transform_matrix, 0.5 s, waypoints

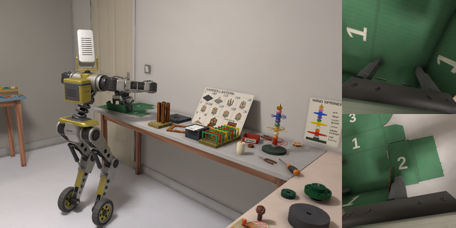R 393 -130 45, 44 -4 -90, -9 -100 0, 0. L 467 51 15, 0 0 -100, -100 6 0, 94. Base. Camera -1572 -1527 620, 86 44 -25, 46 -89 4
right matrix: 0.893 -0.093 0.441 0.393 -0.083 -0.996 -0.042 -0.130 0.443 0.000 -0.896 0.045; gripper: 0.000
left matrix: -0.056 -0.998 0.001 0.467 -0.998 0.056 -0.004 0.051 0.004 -0.001 -1.000 0.015; gripper: 0.094
base: 0.000 0.000 0.000

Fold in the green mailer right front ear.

right matrix: 0.899 -0.087 0.428 0.394 -0.080 -0.996 -0.034 -0.074 0.430 -0.004 -0.903 0.039; gripper: 0.001
left matrix: -0.068 -0.998 0.000 0.466 -0.998 0.068 -0.002 0.052 0.002 -0.001 -1.000 -0.003
